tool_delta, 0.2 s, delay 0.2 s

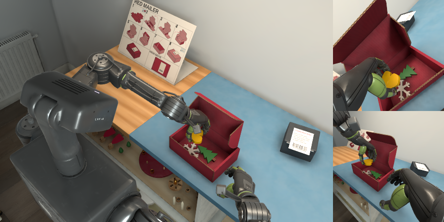R 192 921 563, -37 83 42, 45 -23 86, 61, tips 15 9 124, 21 85 125, 4 85 125, -12 85 121, -28 87 109. L 115 927 777, 1 100 0, -81 0 -59, 53, tips 15 -14 124, 20 -79 125, 5 -84 125, -12 -75 121, -27 -78 109. Base. Camera 1893, 0 72 70, 100 0 0

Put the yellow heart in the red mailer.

R500500500t500500500m500500500l500500500 L495483550500500500485t500485498i499504500m501508498r500500500l500500500 B500500500
